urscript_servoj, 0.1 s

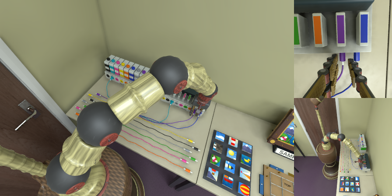R joints 30 41 24 71 5 40 -34, 658 -340 877, 9 1 -100, 1 -100 -1, 24. Torso joints 264. Base. Camera 60 -253 1708, 54 25 -80, 44 -90 2
servoj([0.5180, 0.7164, 0.4118, 1.2329, 0.0838, 0.6988, -0.5887])
rq_move(208)
set_torso([0.264])
set_base([0.000, 0.000, 0.0000])

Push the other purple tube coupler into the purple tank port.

servoj([0.5171, 0.7089, 0.4125, 1.2387, 0.0831, 0.6998, -0.5875])
set_base([0.000, 0.000, 0.0005])
